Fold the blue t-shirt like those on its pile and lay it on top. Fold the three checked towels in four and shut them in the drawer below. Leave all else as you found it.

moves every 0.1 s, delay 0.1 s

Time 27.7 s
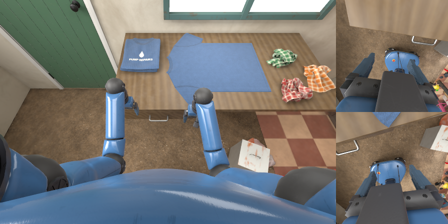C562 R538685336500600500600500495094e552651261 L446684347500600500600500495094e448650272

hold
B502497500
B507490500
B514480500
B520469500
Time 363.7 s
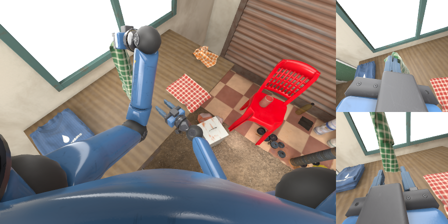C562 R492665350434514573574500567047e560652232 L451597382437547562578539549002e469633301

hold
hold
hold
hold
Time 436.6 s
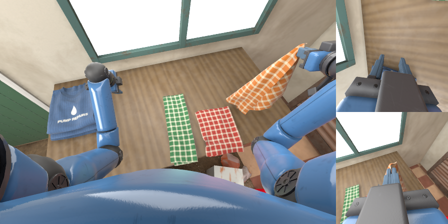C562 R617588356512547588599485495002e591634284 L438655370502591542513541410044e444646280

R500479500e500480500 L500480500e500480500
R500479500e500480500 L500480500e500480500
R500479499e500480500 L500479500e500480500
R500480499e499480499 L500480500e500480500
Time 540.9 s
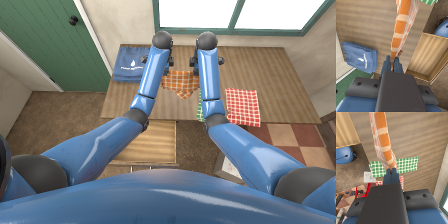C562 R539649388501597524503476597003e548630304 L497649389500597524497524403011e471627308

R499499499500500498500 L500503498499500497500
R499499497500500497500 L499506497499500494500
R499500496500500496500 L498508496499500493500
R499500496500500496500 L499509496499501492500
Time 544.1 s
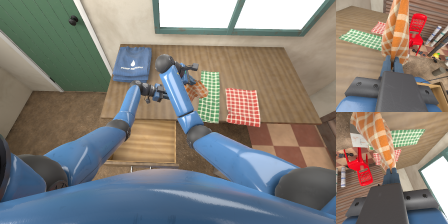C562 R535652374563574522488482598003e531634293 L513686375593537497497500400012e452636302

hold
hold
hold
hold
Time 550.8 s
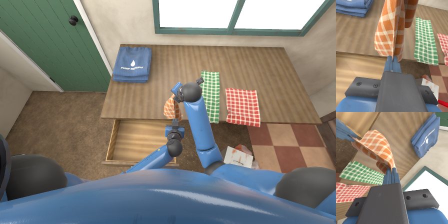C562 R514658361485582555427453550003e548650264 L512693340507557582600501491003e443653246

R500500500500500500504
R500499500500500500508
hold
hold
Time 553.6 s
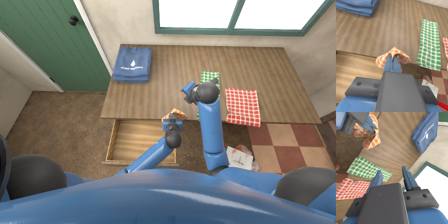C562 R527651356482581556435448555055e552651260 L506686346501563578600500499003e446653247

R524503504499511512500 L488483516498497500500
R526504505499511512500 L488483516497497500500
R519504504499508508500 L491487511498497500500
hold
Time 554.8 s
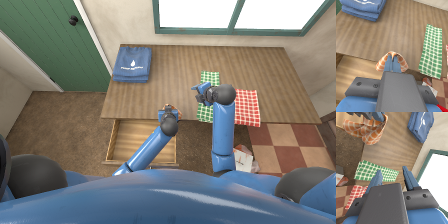C562 R540653358477578558457439566058e555652258 L500678354497566575600500504003e450653251

R527507507499511512500 L489481517497497500500
R526507506499511512503 L490483517497497500500
R523507506499511512500 L491484516497497500500
R519507505499511512500 L492485514497497500500
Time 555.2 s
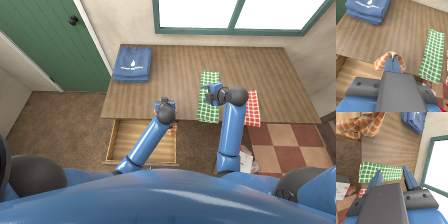C562 R551657361472574561480434572058e557652256 L496671361494570571600500508003e454652257

R513507503499511512500 L493485513498497500500
R509507502498510512500 L494486514498497500500
R504506501497509513500 L495487514498497500500
R500506501497508515500 L495487514498497500500
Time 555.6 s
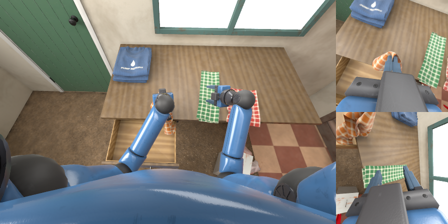C562 R555660362468571563505435576061e558652255 L493665367491572568599500513003e458651264

R498506500497507516500 L495487513498498499500
R498506500497506517500 L495487513498498499500
R497505500497506517500 L495487513498497500500
R497506499496506516500 L496487513498498500500
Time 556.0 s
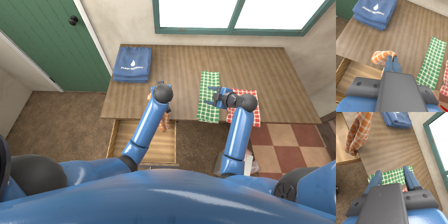C562 R554662362457564564528442577061e558652253 L491659373489575566599500516003e461649272

R497506499496506515500 L496487513498498500500
R497505499497506515500 L497488513498498499500
R497505499497506515500 L497489512498498499500
R496505499497506515500 L496489512498498500500
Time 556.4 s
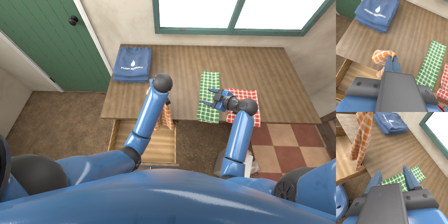C562 R553665362449556565547455576061e558652251 L489654379488577563598500519003e464646279

R496505499497505514500 L497488511498498500500
R495505498497505513500 L498489511498498500500
R495505498498505513500 L498490511498498500500
R495505498498504513500 L498490511499498499500
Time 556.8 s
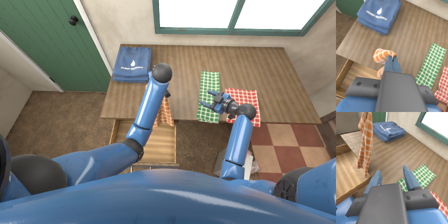C562 R551667362443547567561470573061e557653248 L488649384486579560598500522003e466643286

R495504498498504512500 L498491510499498499500
R495504498497505511500 L498491509499498500500
R494504498497504511500 L499491509498498500500
R494504498498504510500 L499492509
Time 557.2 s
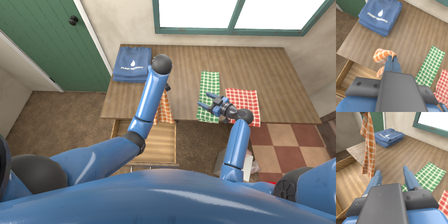C562 R548669361440540569570485570061e556653245 L488646388485580558597500525003e468640292

R494504498498504509500 L499492509499499500500
R494504498498503509500 L499492508499499500500
R494503498499503509500 L499493507499499500500
R495502498499503508500 L500494506499499500500
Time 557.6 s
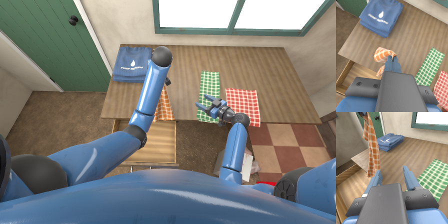C562 R546671360438533572575497566061e555653243 L487643392484581556597500526003e469636297

R497502498 L500496503
R499501499
hold
L500500500
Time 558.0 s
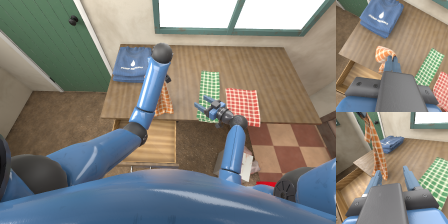C562 R545672360438531572576500565061e555653242 L487642393484582556596501527003e469636298

hold
hold
hold
hold
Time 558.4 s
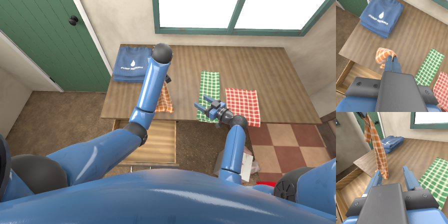C562 R545672360438531572576500565061e555653242 L487642393484582556596501526003e469636298

hold
hold
hold
hold
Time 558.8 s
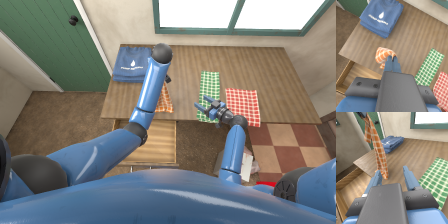C562 R545671360438531572576500565061e555653242 L487642393484582556596501526003e469636298

hold
hold
hold
hold
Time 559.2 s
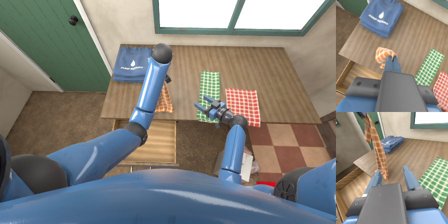C562 R545671360438531572576500565061e555653242 L487642393484582556596501526003e469636298

hold
hold
hold
R500501498 L498495507
R501502496 L497490514501499499500
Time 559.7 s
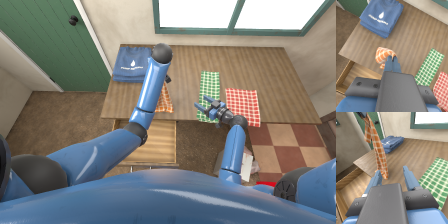C562 R545672360438531572576500565061e555653242 L487641394484582556596501526003e469635299

R501503496 L496488517502499499500
R501504496 L495489518
R501504495 L495489518501499500500
R502503495 L496488518502499500500
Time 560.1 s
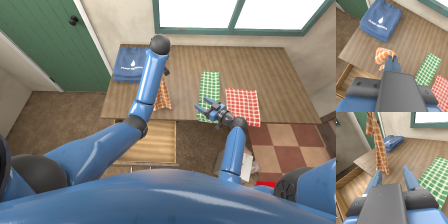C562 R546673358438531572576500565061e554653240 L485636402484581557596499528003e470630305

R502504495 L496488518502499500500
R501505494 L496488518502499500500
R501505494 L497489517503499500500
R501505494 L497490517
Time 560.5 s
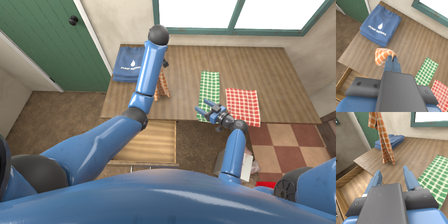C562 R546675355438531572576500565061e553653238 L484631410483579559596498529003e470625310

R501505493 L497490516502499499500
R501505493 L497490515503499499500
R501505493 L498492513503499500500
R500505493 L498493512502498500500
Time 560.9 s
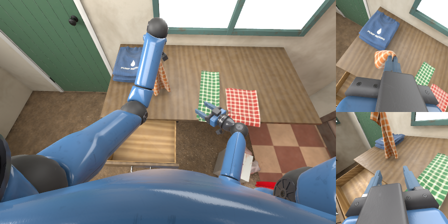C562 R547678352438531572576500565061e552652236 L483627417483577562595497530003e470621314

R500506493 L499495510502498499500
R500506493 L499495508503499499500
R500506493 L499496505503499500500
R500506492
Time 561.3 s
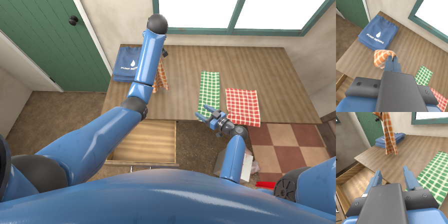C562 R547681349438531572576500565061e551652234 L482626421482575564594495533003e470619316

R500507492500501501500 L501502498499498499500
R499507492501502501500 L502505494497497499500
R499506493 L504509489496497499500
R499506493501501501500 L506513485496498499500
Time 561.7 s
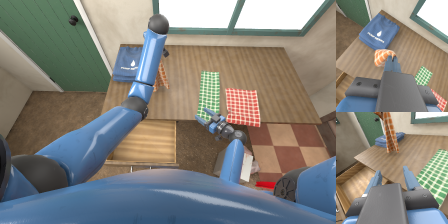C562 R546684346439530574577500564061e550652231 L483628418481577561593495536003e471619316

R499507492501502501500 L507516482496498499500
R498507492 L508518480496497499500
R498506492501501501500 L509520477496497499500
R498506493501501501500 L509519477496497499500
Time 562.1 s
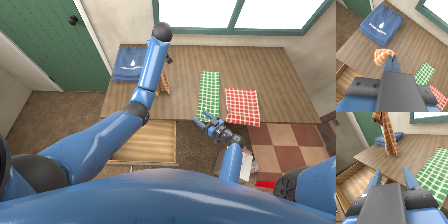C562 R546687343441528575579500562061e548651228 L487636410480581555592496540003e472624311

R499504496501501500500 L506513485
hold
hold
hold
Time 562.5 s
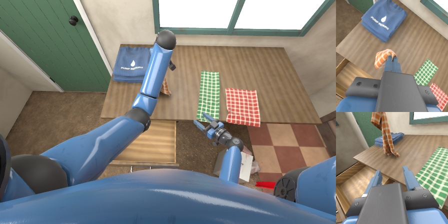C562 R545688342441527576579500561061e548651227 L488639406479582553591496541003e473626308

hold
hold
R498502496500501501500 L505509488498499500500
R497505493501502501500 L509519477496498500500
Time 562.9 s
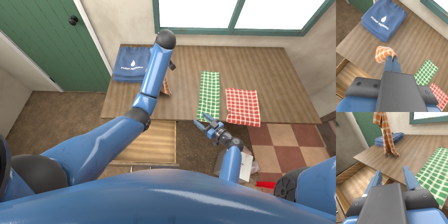C562 R545688341442527576579500561061e548651226 L489641404479583552591497542003e473627307

R497507492 L511522473496497499500
R497507492501501501500 L511520475496497499500
R497507493501502501500 L510519476496498499500
R497506493501502501500 L510516478496498499500
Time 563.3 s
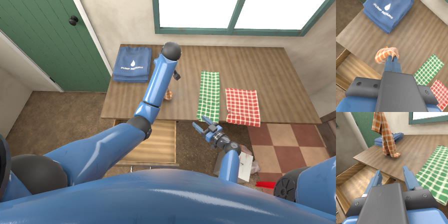C562 R544691338443525578581500559061e546650223 L493650393478586546589498545003e474632301

R496506493 L509515478496498499500
R496506494501502500500 L509515479497499499500
R496506494501502501500 L510515479497500498500
R495506493501501501500 L510514478497499498500
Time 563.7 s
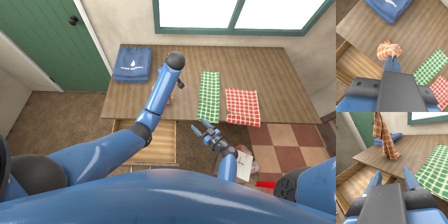C562 R542694335445523580582500557061e546649220 L498657384479589541588499547003e474636295

R495506493501501501500 L510513478497499499500
R495506494501501501500 L509512480497499499500
R496506494501502500500 L509512480497499499500
R496505494501502500500 L509513480497499499500
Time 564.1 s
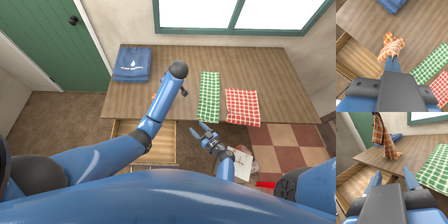C562 R540697333446522582584500555061e545648218 L502662374480591537588499548003e474639290

R495505494 L509511481497499498500
R495505495501501501500 L509511480497499498500
R495505495 L509511481497500499500
R495504496501501501500 L509510482498500499500
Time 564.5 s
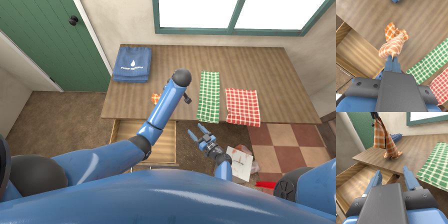C562 R538699330448520583584500554061e546648216 L506668366482593533587500549003e473641285

R495504496 L508509483498499499500
R496505495501501500500 L508508484498499499500
R496504496 L508508484498499499500
R496503496500501500500 L507508484498499499500
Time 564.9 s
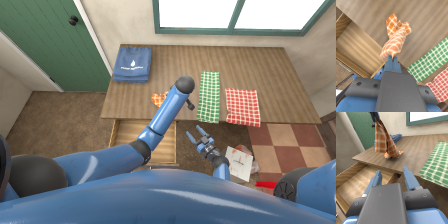C562 R536701329449519584585500552061e547647214 L509672359483594530587500550003e473643281

R496503496500501501500 L506507486498500499500
R496503497501501501500 L506507486498500499500
R496503498 L506506487
R497503497 L505505489499499500500
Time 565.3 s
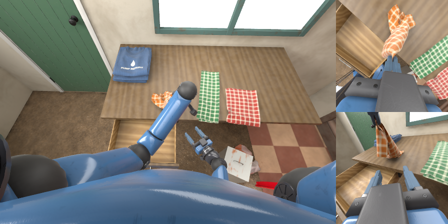C562 R534703327450518585586500551061e548647213 L512675352484595528586500550003e473644278

R498501498500501500500 L503503494499500500500
hold
hold
hold
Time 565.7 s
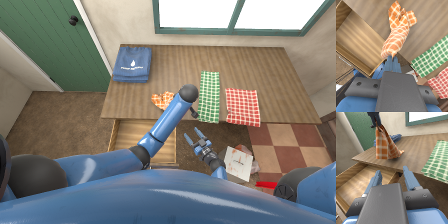C562 R534703327450518585586500550061e549647213 L513676351484595527586500550003e472645278

L500499500
hold
hold
hold
R500500500
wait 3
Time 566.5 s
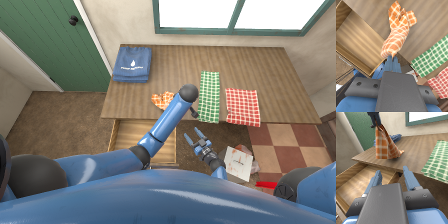C562 R534703327450518585586500550061e549647213 L513675351484595527586500550003e473645278

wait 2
R502498501500497500500 L500500500500502500500
R505498502500495500500 L500500500500505500500
R507498503500494500500 L500500500500507500500
R506498503500492500503 L500500500500509500500
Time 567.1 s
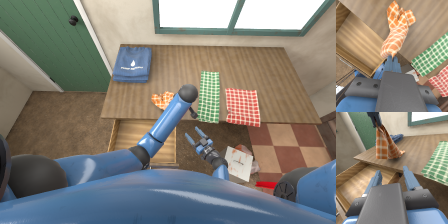C562 R535702328445518582583500556061e546648216 L513675351486595528589500545003e472645277

R506498503500491500500 L500500500500510500500
R507497504499491499505 L500500500500510500500
R506497505499490499500 L500499500500511500500
R504497506499489500500 L500499500500512500500
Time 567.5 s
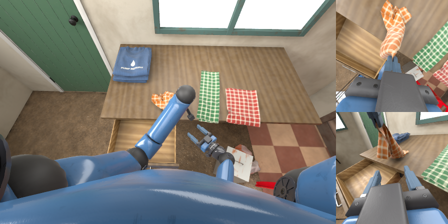C562 R538701329434519573574500567066e546650225 L513675351490595530595500530003e470646276

R503497507500489500500 L500500500500513500500
R501498508500488500503 L500500500500513500500
R499498508500488499500 L500500500500513500500
R498498509499488499500 L500500500500513500500
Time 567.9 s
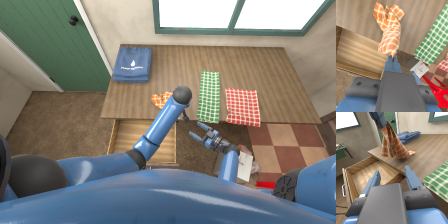C562 R539700333423519560561500579069e551652235 L513675351497595531599500510003e468647274

R495498509499488499500 L500500500500513500500
R494498510500488500500 L500500500500512500500
R494498510500489500500 L500499500500511500500
R493499510500490499503 L500499499500511500500
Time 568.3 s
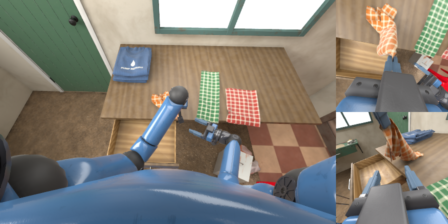C562 R537700337413520545546500589069e556653246 L513675351502595531600500492003e466648273

R492499509500491499500 L500500499500510500500
R492499509500492500504 L500500500500509500500
R493499508499493500500 L500500500500508500500
R494499507500494499500 L500500499500506500500
